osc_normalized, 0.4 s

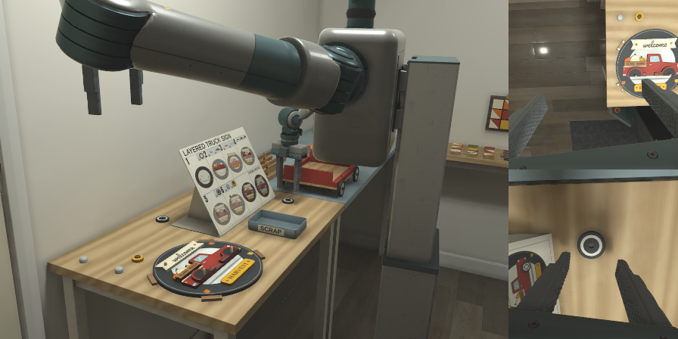R 341 -469 68, -1 0 -100, -96 28 1, 62. L 484 328 480, 0 0 -100, 0 -100 0, 128. Base. Camera -116 1121 636, 33 -90 -29, -93 -36 2

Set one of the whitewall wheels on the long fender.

[0.005, -0.015, -0.012, 0.003, -0.010, 0.002, 0.03, 0.003, -0.002, -0.001, 0.000, 0.000, 0.000, -1.00, 0.000, 0.000, 0.000]
